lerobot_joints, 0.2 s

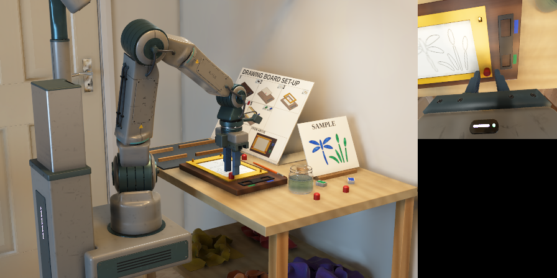R joints -69 -16 -67 134 -19 53 13, 359 -39 57, 1 0 -100, 1 -100 0, 33. Torso joints 359. Base. Camera -645 -1563 631, 50 83 -25, 85 -52 -1
{"j1.pos": -68.7, "j2.pos": -16.3, "j3.pos": -67.3, "j4.pos": 134.1, "j5.pos": -18.6, "j6.pos": 53.3, "j7.pos": 13.2, "grip.pos": 30, "t1.pos": 358.9, "forward.pos": 0.0, "left.pos": 0.0, "turn_left.pos": 0.0}

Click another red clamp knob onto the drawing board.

{"j1.pos": -66.8, "j2.pos": -18.4, "j3.pos": -66.1, "j4.pos": 127.8, "j5.pos": -19.1, "j6.pos": 60.8, "j7.pos": 11.0, "grip.pos": 30, "t1.pos": 358.6, "forward.pos": -0.1, "left.pos": 0.0, "turn_left.pos": 0.0}
